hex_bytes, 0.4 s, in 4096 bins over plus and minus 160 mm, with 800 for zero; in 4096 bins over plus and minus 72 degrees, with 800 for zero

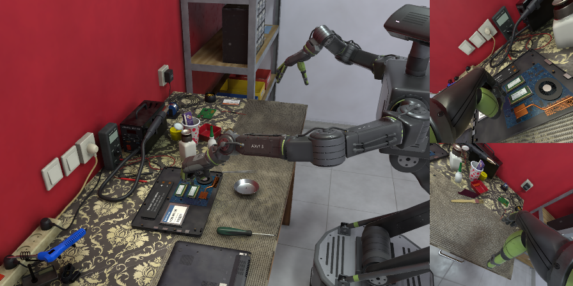R 310 662 1585, 0 100 0, -96 0 29, 96, tips 15 -12 123, 21 106 124, 4 106 125, -13 107 122, -28 104 102. L -95 811 1086, -16 99 3, 96 17 -22, 0, tips 21 -44 80, 17 -48 125, 6 -44 74, -10 -40 66, -23 -39 60. Camera 880, -1 52 86, 100 2 0

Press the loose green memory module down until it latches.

7FD7FC7FF80080080000080080080080080080080080080080080080080080080077996F535800800800FFF800800800800800800800800800800800800800800800
